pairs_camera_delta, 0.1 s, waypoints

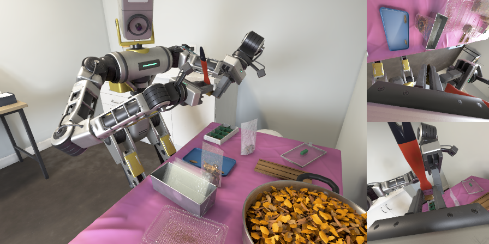R 76 -121 708, 71 -26 66, 68 50 -54, 25. L 118 -97 730, -56 82 7, -48 -25 -84, 9. Base. Camera 520, -4 -91 -42

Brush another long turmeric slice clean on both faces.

R: position x=+0 y=-1 z=-2 rotation rx=+0.0 ry=+0.0 rz=-0.1 grip=-10 | L: position x=+0 y=+0 z=+0 grip=-1 | base forward=+0 left=+0 turn_left=+0.0
